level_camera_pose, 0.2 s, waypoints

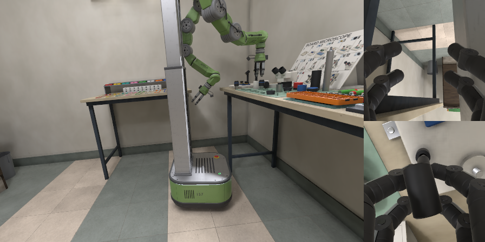R 568 39 1289, -1 100 1, 22 0 97, 9, tips 18 -13 146, 18 12 146, -18 5 145, -18 -5 145. L 94 213 1411, -66 74 15, -21 0 -98, 50, tips 18 33 147, 18 -33 147, -18 -33 147, -18 33 147. Base. Camera 943, -2 26 97, 100 8 0
R642510572499600501522500597009t500500500i500500500m500500500r500500500 L524553603434574515479500402050t500500500i500500500m500500500r500500500 B500500500

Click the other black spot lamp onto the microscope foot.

R642511572499600500523500597000t500522488i500467481m500471480r500529480
